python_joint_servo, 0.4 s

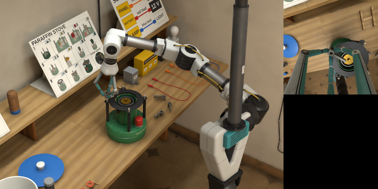R joints 112 -1 -86 47 -86 96 -10, 669 130 246, 14 4 -99, -51 -85 -11, 18, tips 0 -13 198, 14 9 199, -14 8 199. Torso joints 264. Base. Camera -728 1181 1534, 59 -55 -59, -67 -74 2
arm.servo_j([1.952, -0.012, -1.496, 0.821, -1.502, 1.680, -0.176])
arm.gripper.move(0.018)
arm.move_thumb(0.000, -0.013, 0.198)
arm.move_index(0.014, 0.009, 0.199)
arm.move_middle(-0.014, 0.008, 0.199)
torso.move(0.264)
base.move(0.000, 0.000, 0.000)

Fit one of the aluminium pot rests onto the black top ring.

arm.servo_j([1.942, -0.010, -1.498, 0.820, -1.498, 1.682, -0.158])
arm.gripper.move(0.002)
arm.move_thumb(0.000, -0.011, 0.198)
arm.move_index(-0.001, 0.004, 0.194)
arm.move_middle(0.002, 0.005, 0.194)
